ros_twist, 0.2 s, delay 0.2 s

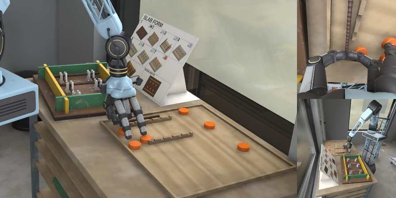R 584 6 823, -2 -5 -100, -20 -98 6, 2, tips 0 -13 158, 30 113 166, 0 12 160, -30 112 166. Camera -492 -1059 1556, 70 60 -39, 67 -74 6

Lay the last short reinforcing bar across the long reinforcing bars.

twist: {linear: {x: -0.102, y: 0.023, z: -0.001}, angular: {x: 0.00, y: 0.00, z: 0.00}}
gripper: {position: 0.001}
thumb: {thumb_x: 0.000, thumb_y: 0.006, thumb_z: 0.000}
index: {index_x: 0.000, index_y: -0.005, index_z: 0.002}
middle: {middle_x: 0.000, middle_y: -0.005, middle_z: -0.005}
ring: {ring_x: 0.000, ring_y: 0.000, ring_z: 0.000}
